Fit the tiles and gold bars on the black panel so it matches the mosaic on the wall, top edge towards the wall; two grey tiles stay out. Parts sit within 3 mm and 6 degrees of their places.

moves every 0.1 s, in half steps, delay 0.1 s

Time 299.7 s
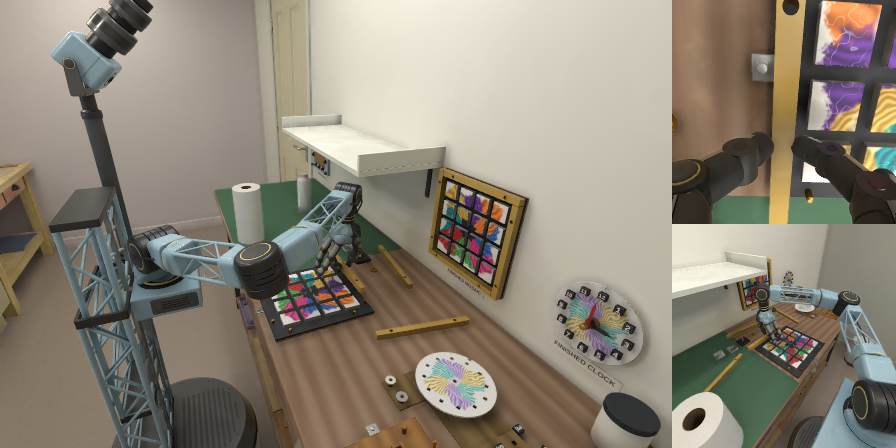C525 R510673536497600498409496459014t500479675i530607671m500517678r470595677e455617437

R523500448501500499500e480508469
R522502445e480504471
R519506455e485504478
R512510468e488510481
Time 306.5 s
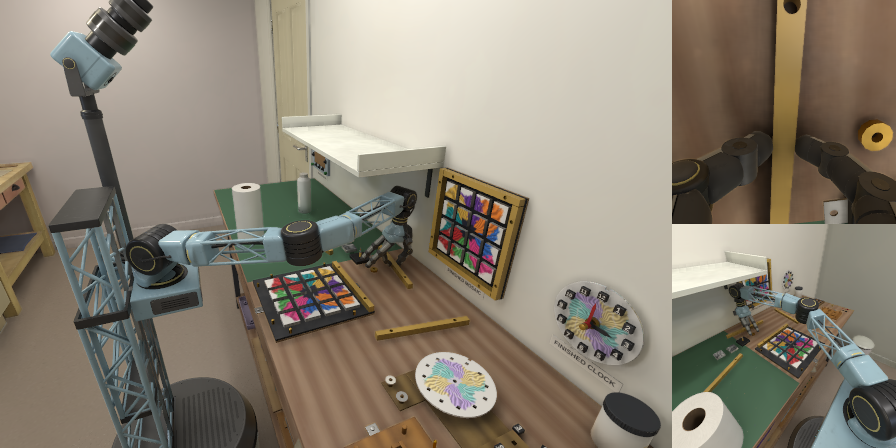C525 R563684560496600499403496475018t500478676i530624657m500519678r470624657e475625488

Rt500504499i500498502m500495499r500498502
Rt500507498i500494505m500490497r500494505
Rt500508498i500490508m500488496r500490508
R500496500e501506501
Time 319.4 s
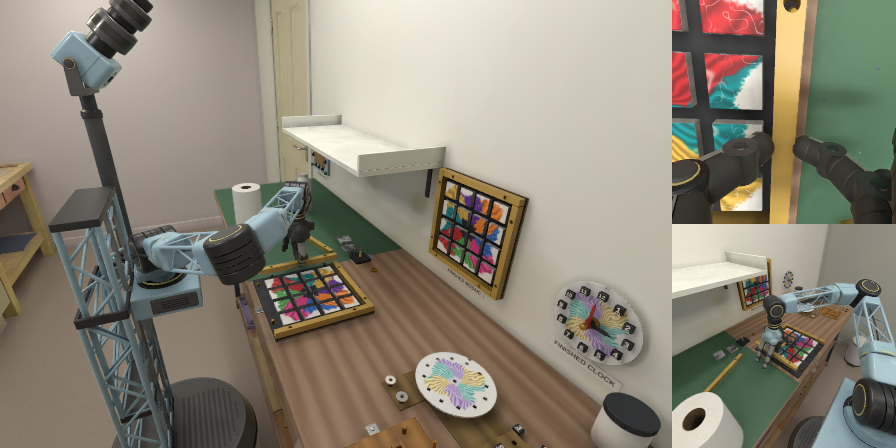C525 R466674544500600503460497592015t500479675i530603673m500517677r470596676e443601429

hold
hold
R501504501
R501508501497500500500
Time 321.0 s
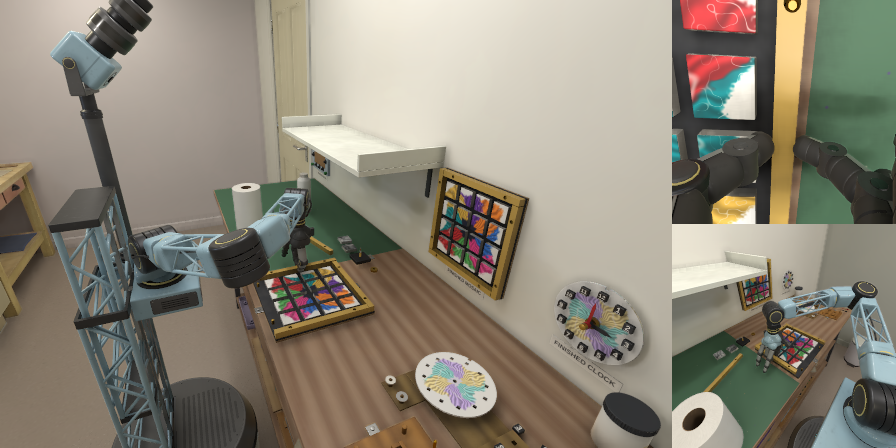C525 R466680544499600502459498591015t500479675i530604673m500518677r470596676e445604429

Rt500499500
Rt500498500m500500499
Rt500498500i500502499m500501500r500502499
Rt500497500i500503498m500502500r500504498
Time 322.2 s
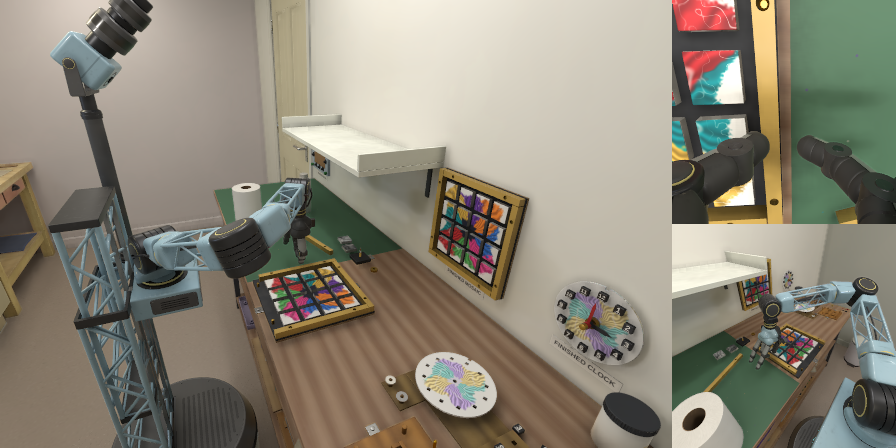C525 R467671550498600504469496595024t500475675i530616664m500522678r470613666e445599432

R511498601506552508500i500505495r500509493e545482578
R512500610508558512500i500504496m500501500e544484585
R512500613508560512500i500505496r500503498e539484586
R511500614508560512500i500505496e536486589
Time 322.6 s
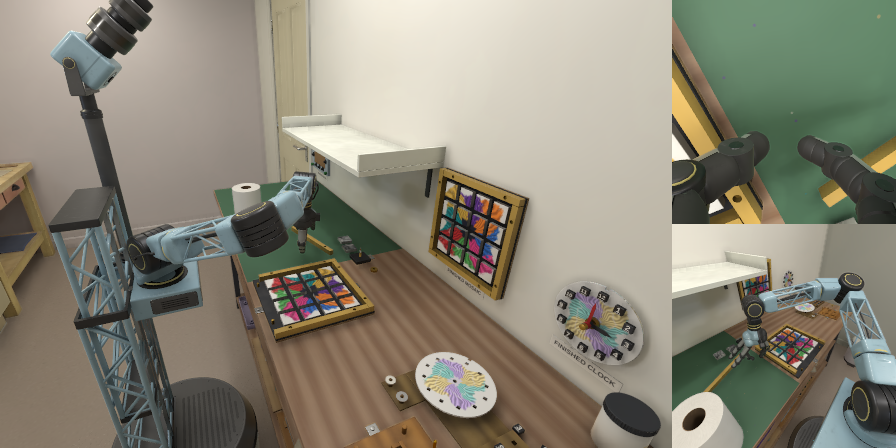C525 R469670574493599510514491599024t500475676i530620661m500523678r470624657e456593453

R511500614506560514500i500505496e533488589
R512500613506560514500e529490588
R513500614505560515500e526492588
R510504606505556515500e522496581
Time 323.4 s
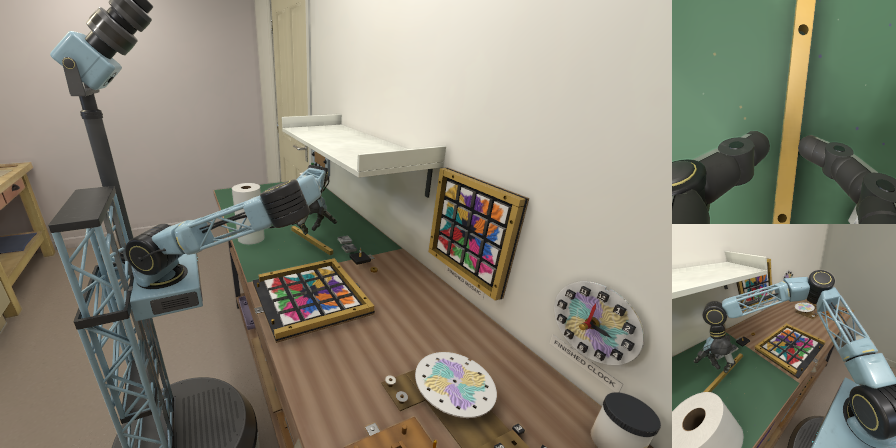C525 R473673613486597521576497565025t500475676i530625657m500523678r470624657e465591484

hold
hold
hold
hold
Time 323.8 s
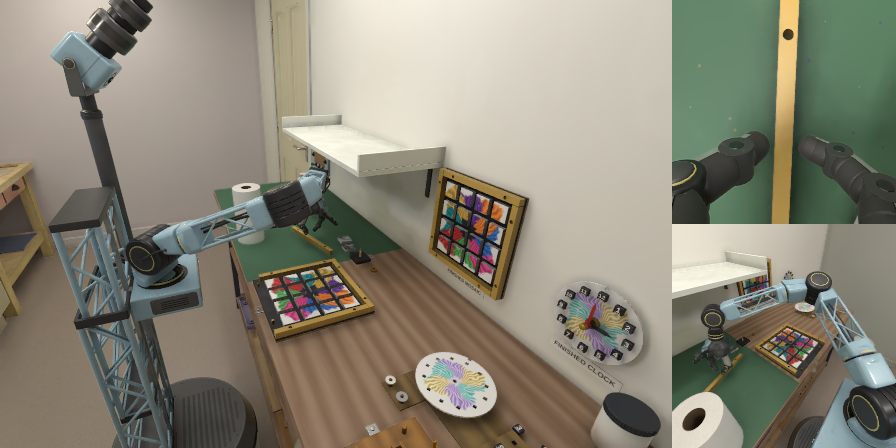C525 R473675615486597522578497562025t500475676i530625657m500523678r470624657e466592486

R500512500t500496500m500503500
R501526501
R501534501t500497500
R501534501
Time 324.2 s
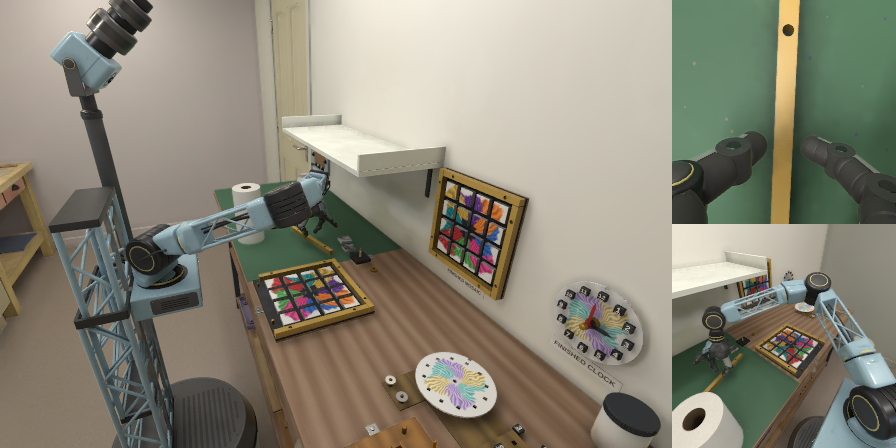C525 R474678615486597522578497562030t500472676i530625657m500525678r470624657e467593487

R501528499e507516498
R500518500e507516498
R500510500e503506497
hold
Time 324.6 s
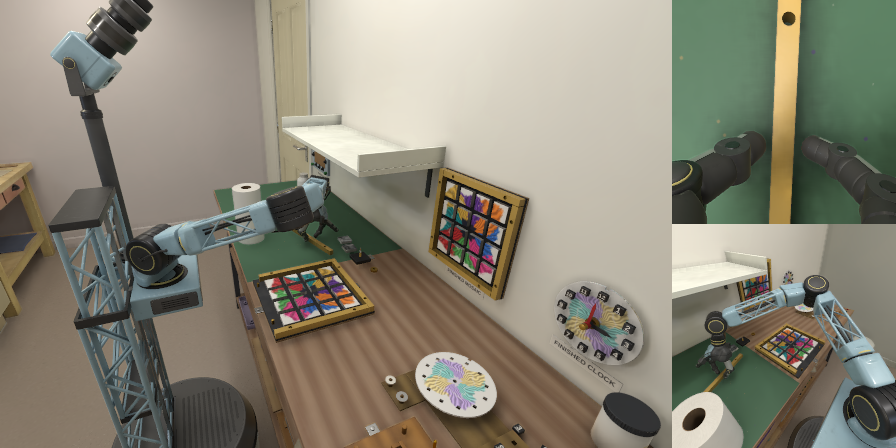C525 R474684615486597522578497562031t500472676i530625657m500526678r470624657e468596487

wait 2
Rt500502500m500499500
Rt500506500m500495500
Rt500509500m500492500
Rt500506500m500490500
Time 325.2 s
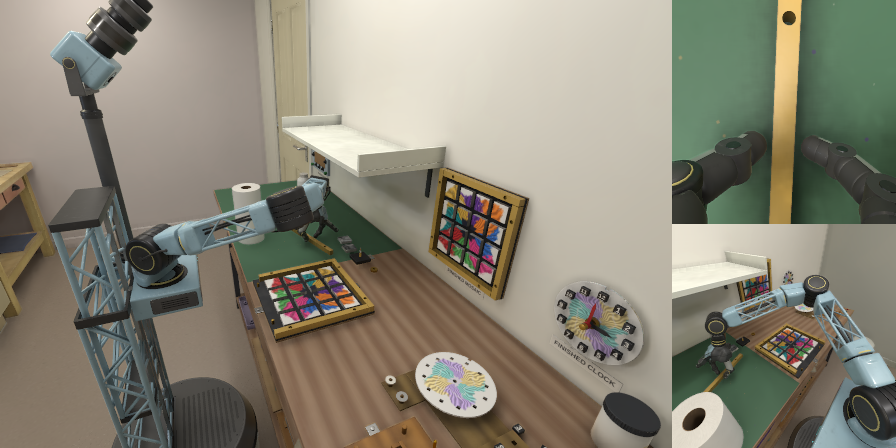C525 R474684615486597522578497562028t500473676i530625657m500525678r470624657e468596487

Rt500506500m500495500
Rt500501500m500499500
Rt500504498i500498501m500496498
Rt500507497i500495505m500491496r500496503
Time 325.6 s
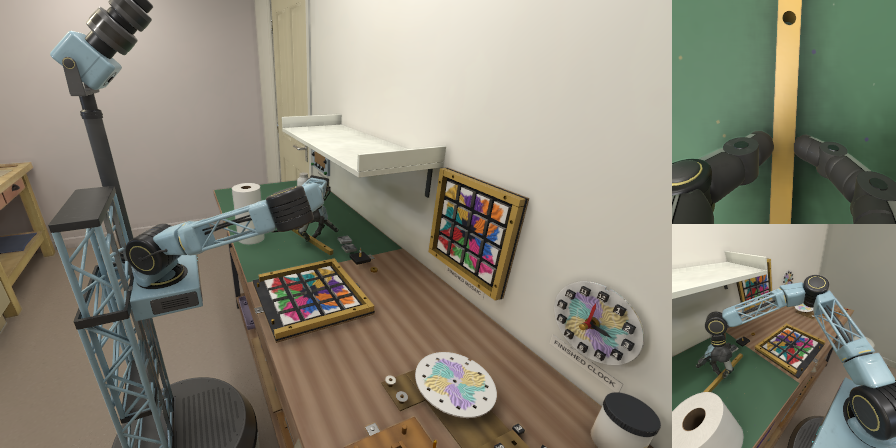C525 R474684615486597522578497562017t500479677i530625657m500519678r470624657e468596487

Rt500508496i500493506m500488495r500492507
Rt500508497i500492506e492478506
Ri500492506r500492506e482454511
Ri500492506r500492506e480448514
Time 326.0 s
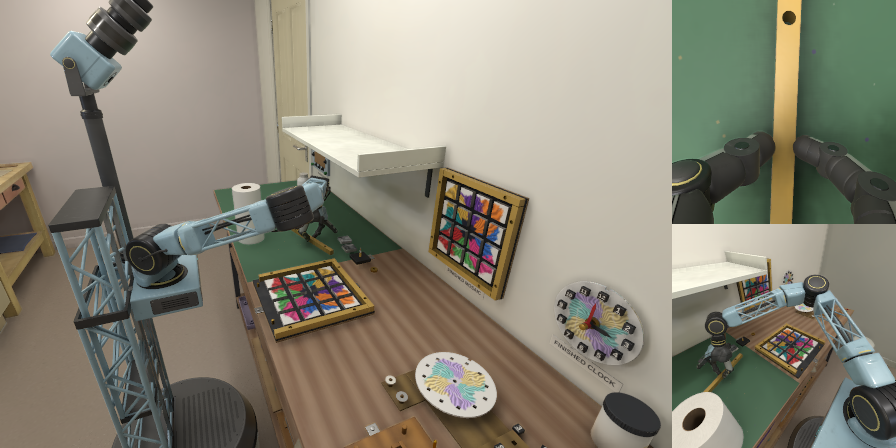C525 R474684615486597522578497562015t500480675i530616664m500518677r470618663e466592488

Ri500492505r500492505e478448515
Ri500492505r500492505e477450517
Ri500492505r500492505e477452517
R499500499i500492505r500492505e477454520
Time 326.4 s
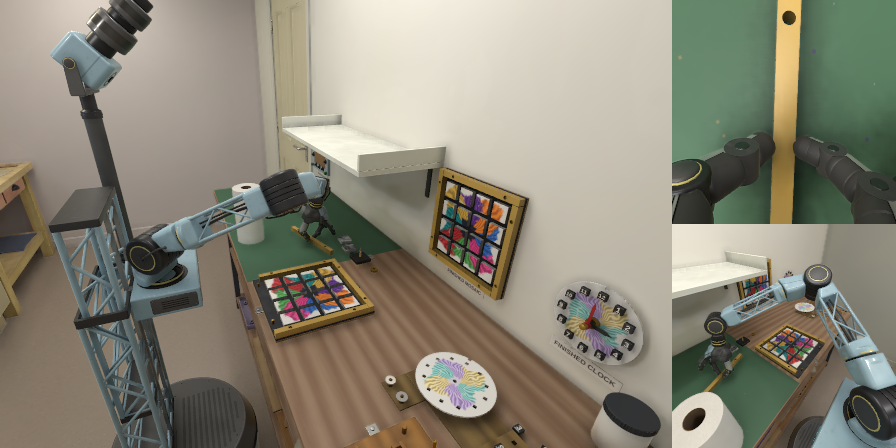C525 R474684615486597522578497562015t500480675i530608669m500518677r470609669e463584491

Ri500492505r500493504e476454521
Re476456521
Re476458524
Rr500498501e476462524
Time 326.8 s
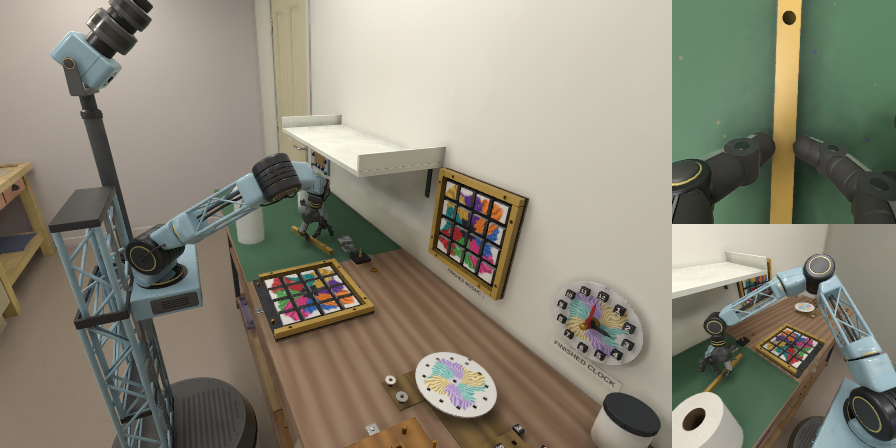C525 R474684615486597522578497562014t500480675i530599675m500518677r470600674e458574495

R500500500e476464524
Re476464524
Re476466524
Re475468526
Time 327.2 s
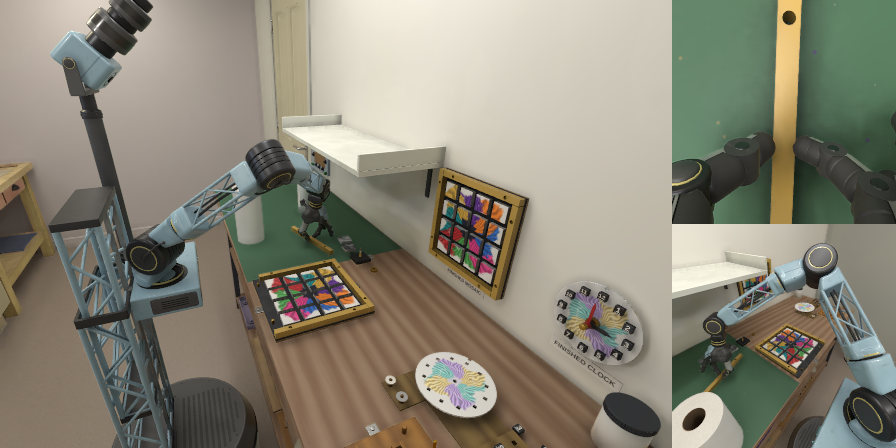C525 R474684615486597522578497562014t500480675i530598675m500518677r470599675e453566500

Re475470526
Re476472527
Re476472527
R500500500e476474527
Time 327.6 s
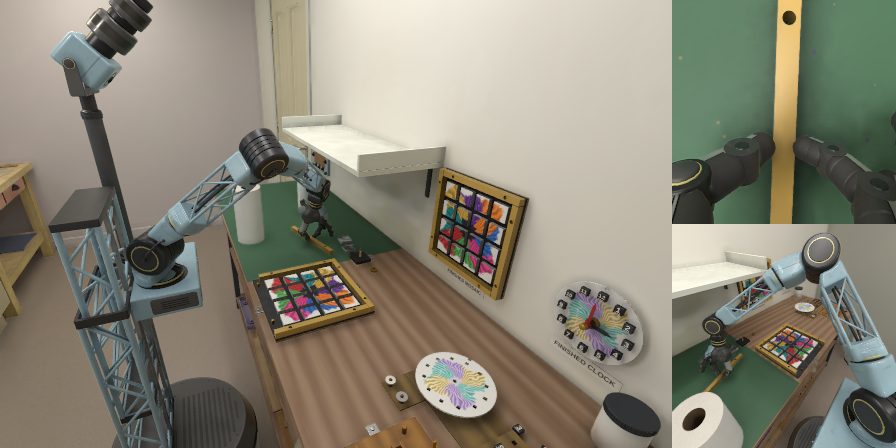C525 R474684615486597522578497562014t500480675i530598675m500518677r470599675e448560506

Re479476527
Re479476527
R499502501e477478528
Re476480527
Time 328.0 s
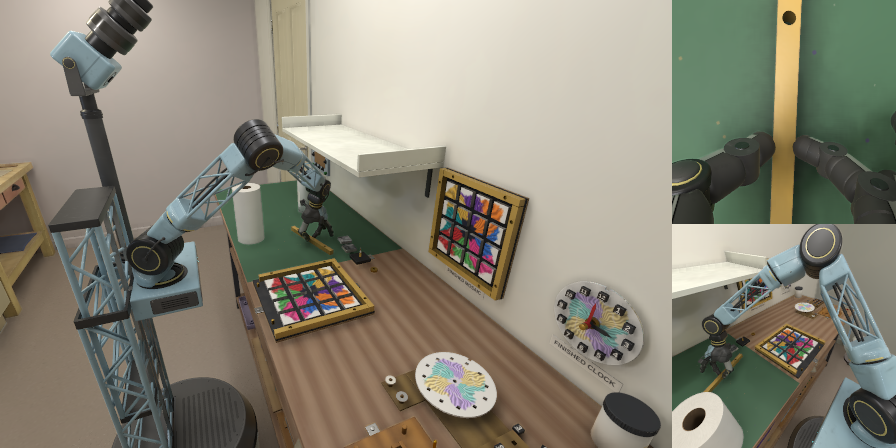C525 R474684615486597522578497562014t500480675i530598675m500518677r470599675e443554511

Re477482525
Re479482527
Re479482527
Re479484527
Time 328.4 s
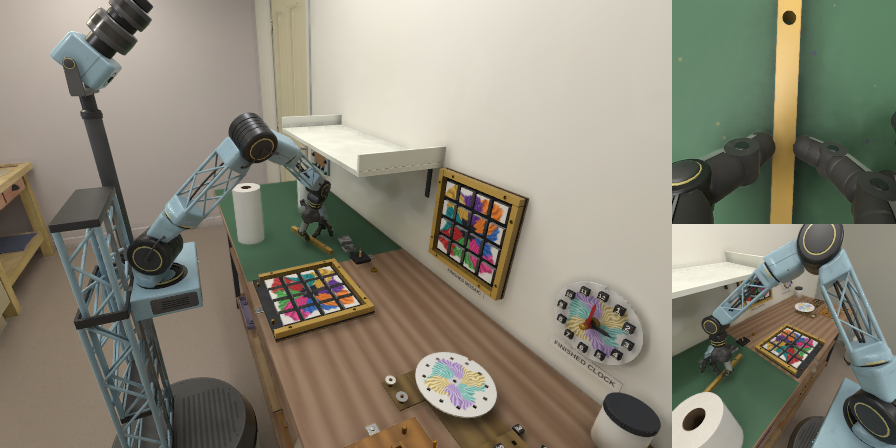C525 R474683615486597522578497562014t500480675i530598675m500518677r470599675e438550517

Re479486527
Re479486527
R501502499e479488527
Re479488527
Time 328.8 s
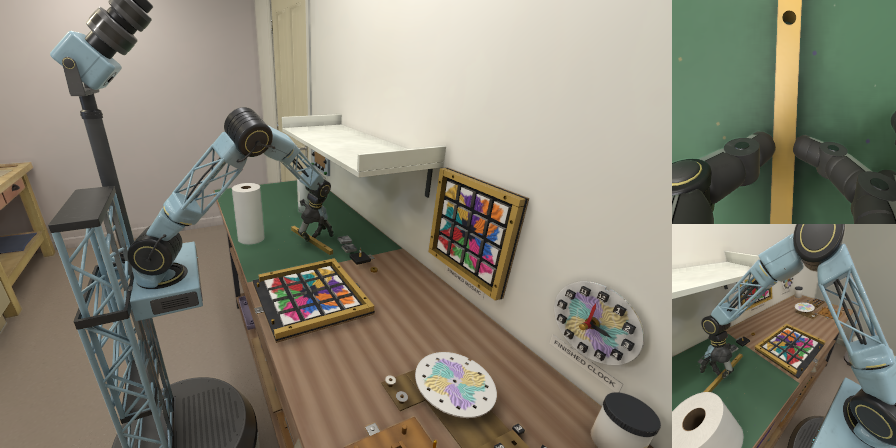C525 R474683615486596522578497562014t500480675i530598675m500518677r470599675e434547522

R500502500e480490528
R500494500e481488521
R500478500
R498462496
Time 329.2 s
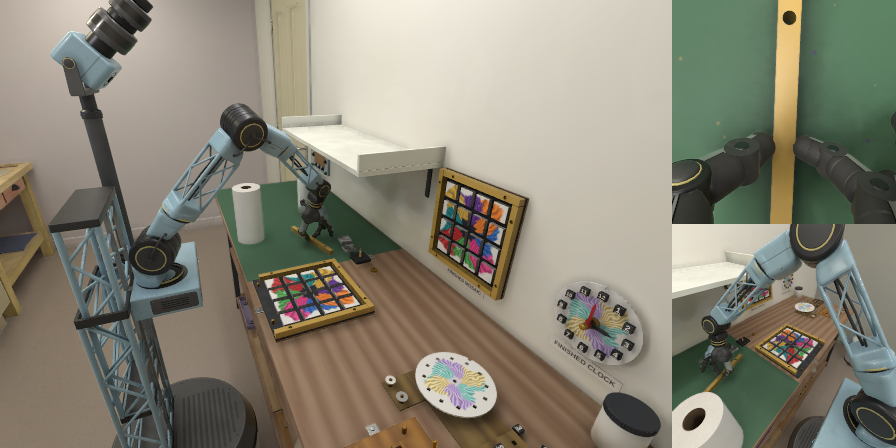C525 R474683615486596522578497562014t500480675i530598675m500518677r470599675e429545527

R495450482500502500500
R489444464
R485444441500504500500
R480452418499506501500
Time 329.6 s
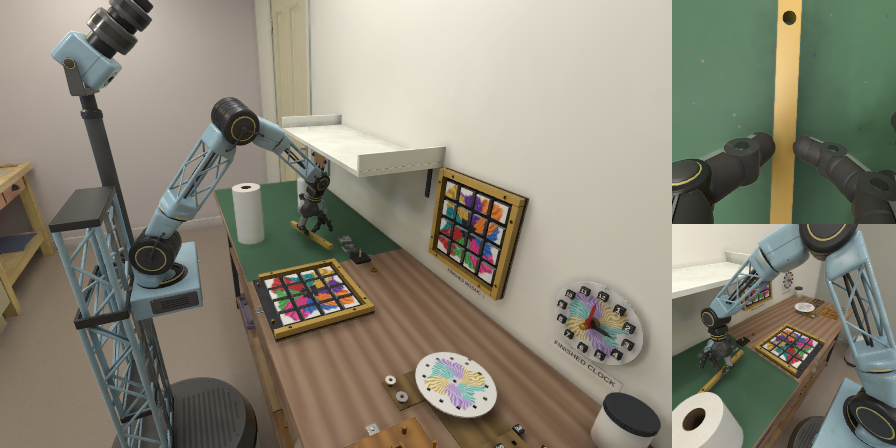C525 R473674612487597523579496561014t500480675i530598675m500518677r470599675e423539523

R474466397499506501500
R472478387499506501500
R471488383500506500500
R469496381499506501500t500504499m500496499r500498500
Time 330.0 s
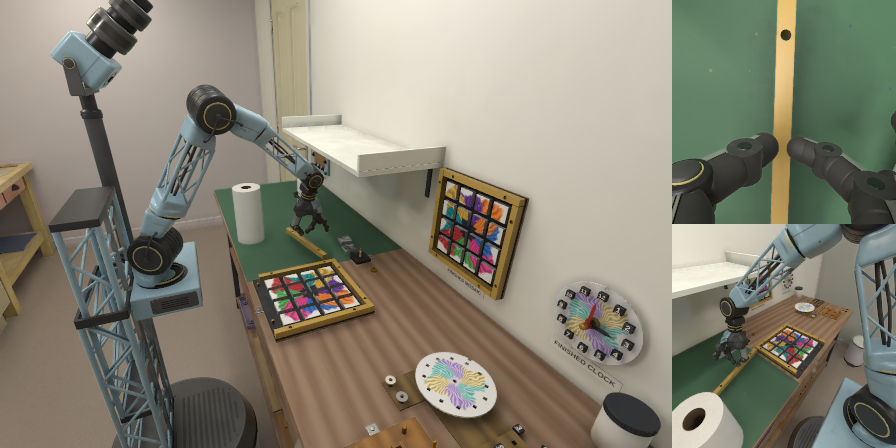C525 R468666591488597523581496558002t500485674i530598675m500510674r470599675e409529512

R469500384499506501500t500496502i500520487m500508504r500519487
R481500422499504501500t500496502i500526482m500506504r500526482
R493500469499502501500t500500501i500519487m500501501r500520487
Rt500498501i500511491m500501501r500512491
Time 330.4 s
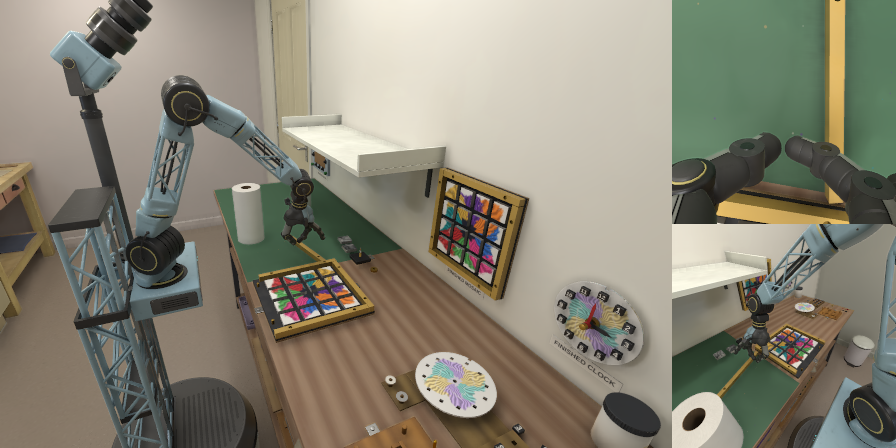C525 R462665569489596524584496554005t500484675i530613666m500513677r470612666e396523505

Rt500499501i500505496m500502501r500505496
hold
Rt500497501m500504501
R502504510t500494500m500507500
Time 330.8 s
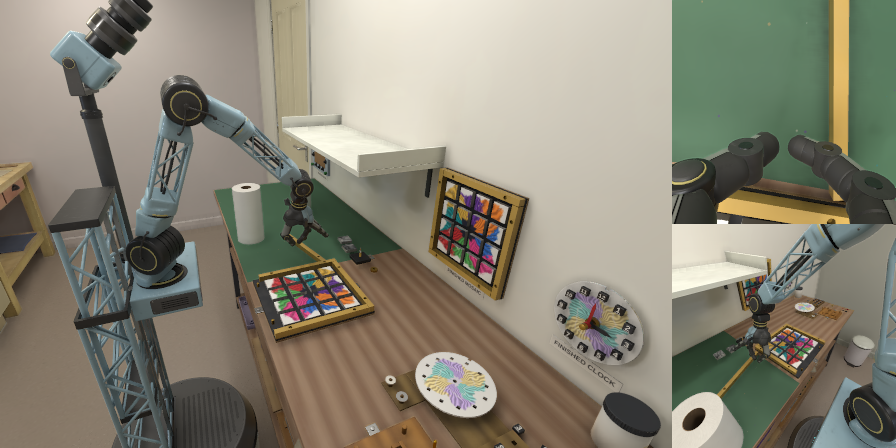C525 R462665569489597524584497554008t500483676i530624657m500514678r470624657e396523505

R504508520t500490500m500510500
R509514535500498500500t500490500m500510500
R513520549500496500500
R516520566500494500500m500503500
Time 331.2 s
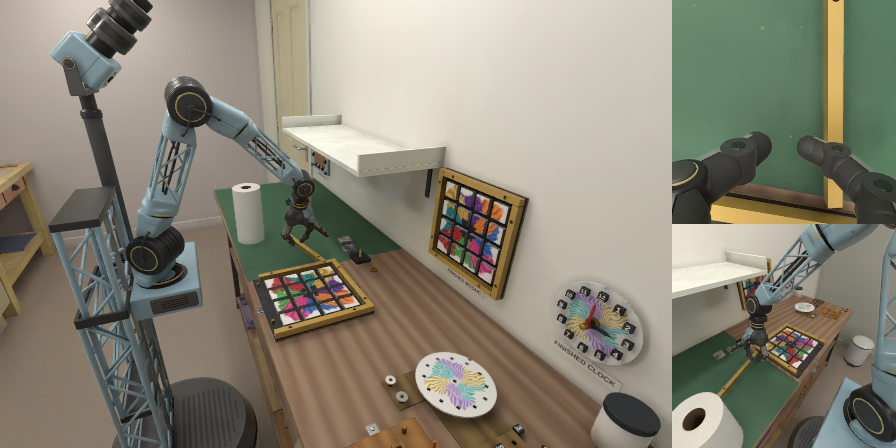C525 R463667573488597523584497555024t500475676i530625657m500523678r470624657e399525506

R518518573
R517516568501496499500
R513518555501496499500
R509522538
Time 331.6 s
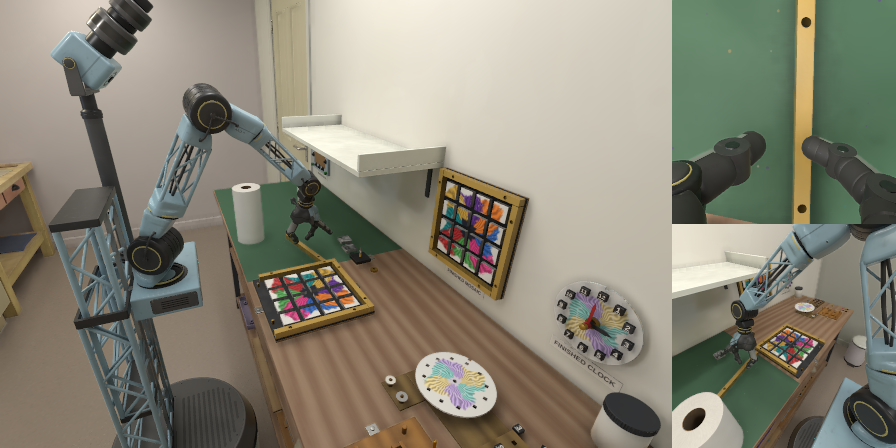C525 R467671587487597523582497558031t500472676i530625657m500526678r470624657e410530511

R506522524
R502514510
hold
hold
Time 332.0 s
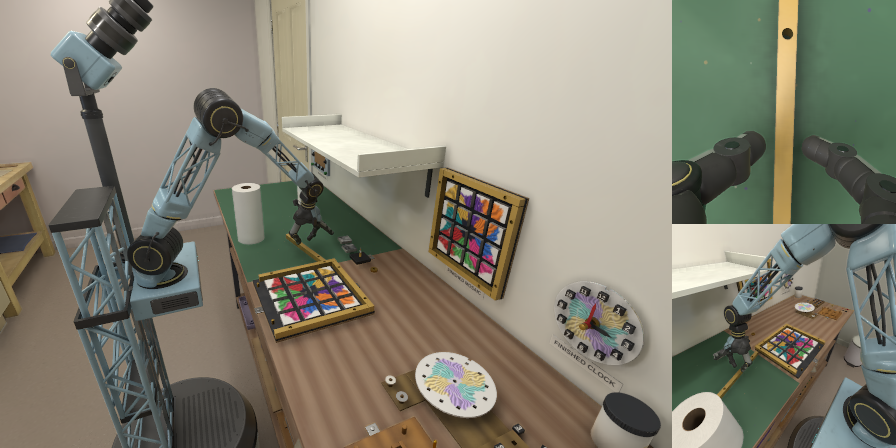C525 R468675593487597523581497558031t500472676i530625657m500526678r470624657e415533515

R501510499500498500500
R504524498
R504532498
R503532500
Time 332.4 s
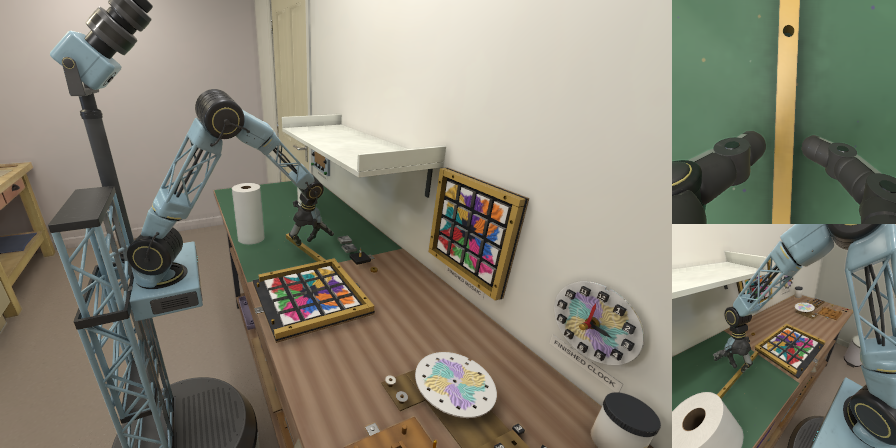C525 R468677593487597523581497559031t500472676i530625657m500526678r470624657e417534515

R500526500
R500520500
hold
R499502499
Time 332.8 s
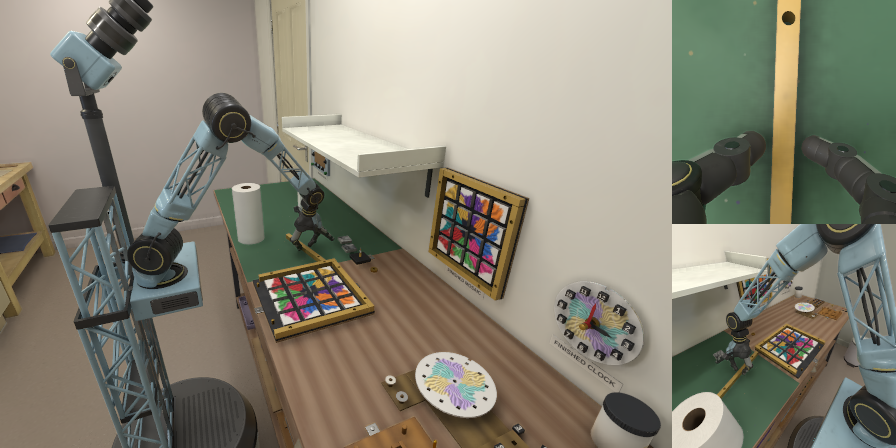C525 R469683593487597523581497559031t500472676i530625657m500526678r470624657e421536516

hold
hold
Rt500502500m500499500
Rt500505500m500495500
Rt500509500m500492500
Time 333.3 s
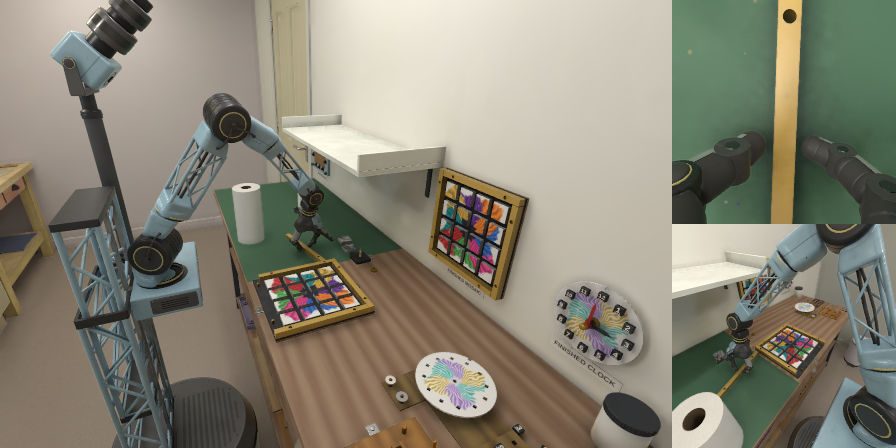C525 R469683593487597523581497559030t500472676i530625657m500526678r470624657e421536516

Rt500501500m500497500
Rt500504499i500499501m500495499r500498502
Rt500501500i500499500m500499500r500500499
Rt500505500i500500499m500495500
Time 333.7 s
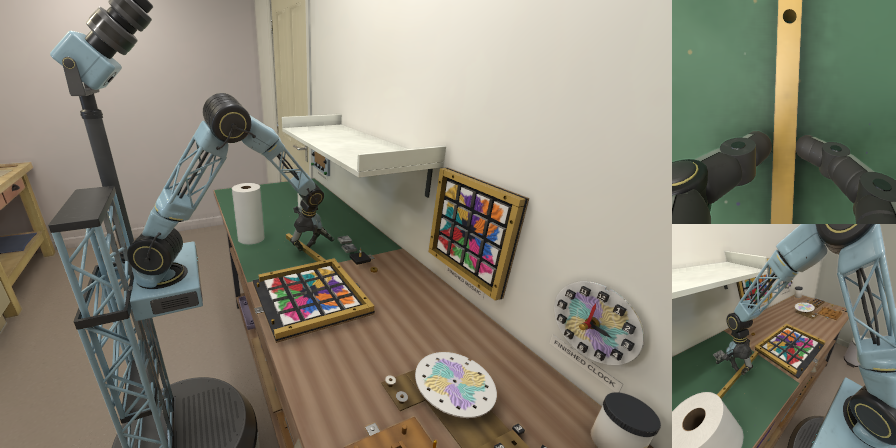C525 R469683593487597523581497559019t500477676i530625657m500520678r470624657e421536516

Ri500501499m500501500
Rt500501500m500499500
Rt500502499i500499502m500495498r500503497
Rt500504498i500493506m500489496r500501500
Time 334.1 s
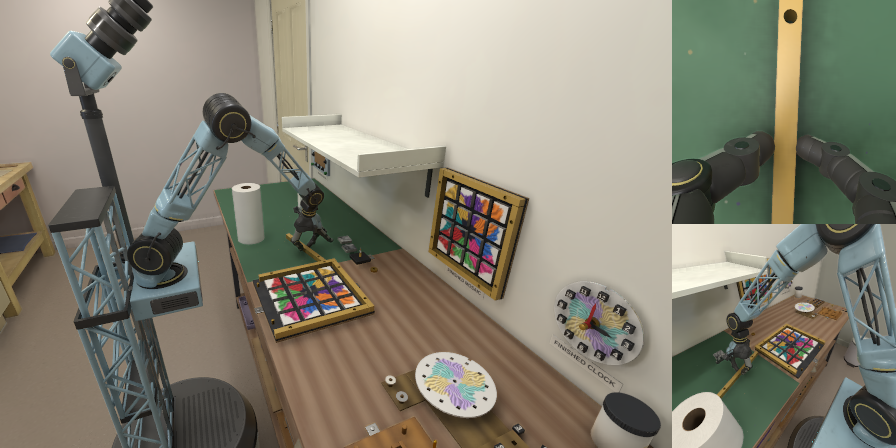C525 R469683593487597523581497559017t500480676i530625656m500520678r470620661e421536516

Rt500506497m500487495r500496503
Ri500489509m500489496r500493505
Rt500507497i500493505m500489496r500492506
R500498500i500495503r500492505
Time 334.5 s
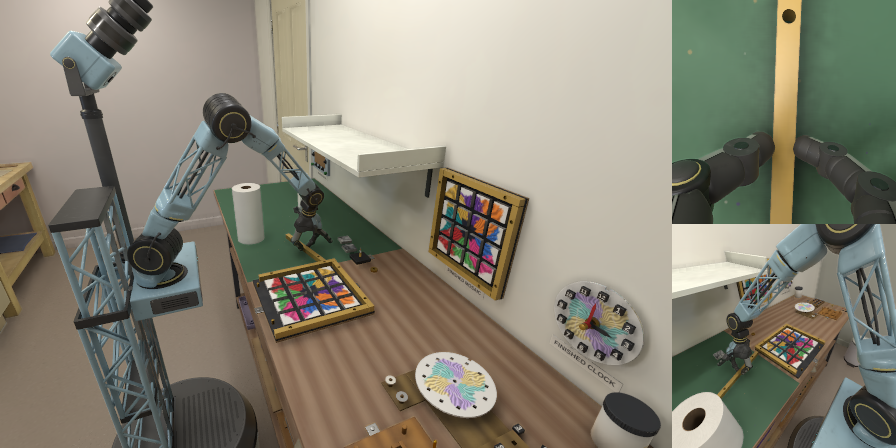C525 R469683593487597523581497559015t500480675i530613667m500518677r470615665e421536516

R500486500t500507498i500497502r500492505
R501472499r500492505
R501458499i500503498r500492505
R500452500i500503498r500492504
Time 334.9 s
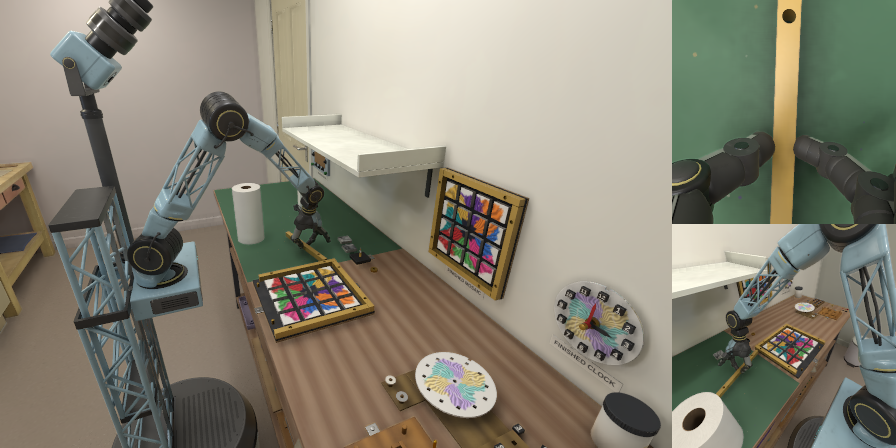C525 R469678592487597523581497559015t500480675i530606672m500518677r470604672e417534515

R500458500
R500468500
R500482500r500496502
hold
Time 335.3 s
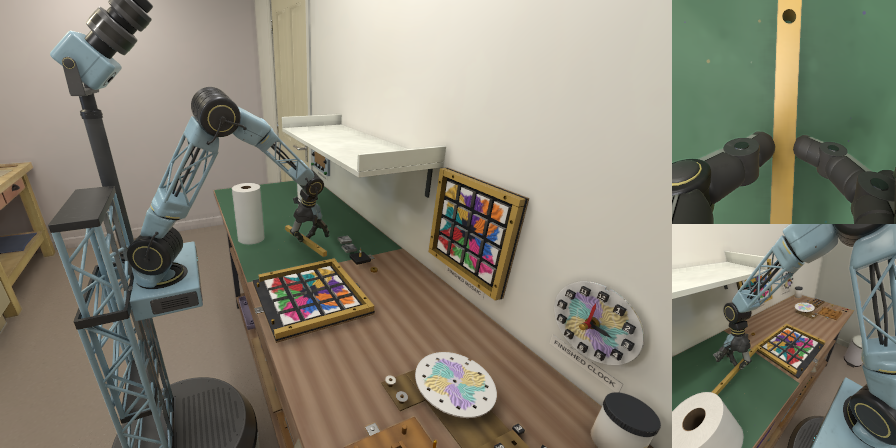C525 R469672592488597523581497559015t500480675i530606672m500518677r470598675e414532514

hold
hold
R498494493
R496488483500502500500
R491482465500504500500
